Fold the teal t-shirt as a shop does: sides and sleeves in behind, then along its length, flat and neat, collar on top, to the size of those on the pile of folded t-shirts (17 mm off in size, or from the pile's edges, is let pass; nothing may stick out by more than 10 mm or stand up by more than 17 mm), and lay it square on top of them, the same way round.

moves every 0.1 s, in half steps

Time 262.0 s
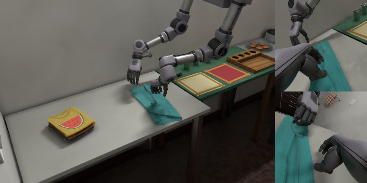C530 R496691606495600492481491402040t515520624i523574625m505575626r487575622l466575609e566625671 L533694572513598512553503415029t515476624i522431625m505431625r487431622l467430609e608627577

R496450494492488505500 L445472455500488500500
R496450494492488505500 L443472454500488500500
R493450492492488507500 L439472454500488500500
R495450492492486507500 L439472454500488500500
R495450490492486507500 L439470456498488500500
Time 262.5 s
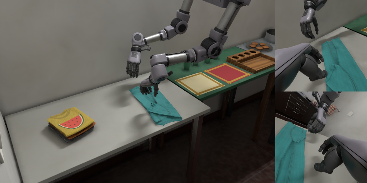C530 R495678604491598484494483402040t515520624i523574625m505575626r487575622l466575609e567625673 L518687560512598513562503421030t515476625i522431625m505431625r487431622l467430609e596623567

R493448488492486507500 L441468458498488500500
R491448487492486507500 L446466463500486500500
R489448485492486507500 L450462467500486500500
R491450485492488507500 L454460471500486500500
R491452485492488507500 L458458477498484500500
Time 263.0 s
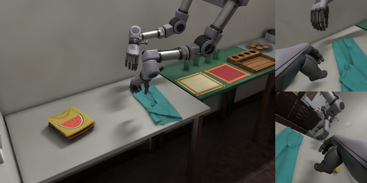C530 R493664600487596476506477403040t515520624i523574625m505575626r487575622l466575609e564624672 L505677551511598514571503429030t515476625i522431625m505431625r487431622l467430609e586617560

R491452483490486507500 L459456481498484500500
R489454481490486507500 L457454485500484500500
R487456481492486507500 L455452487500484500500
R487456479492488507500 L455452489500484498500
R487458479492488507500 L456452495500484500500
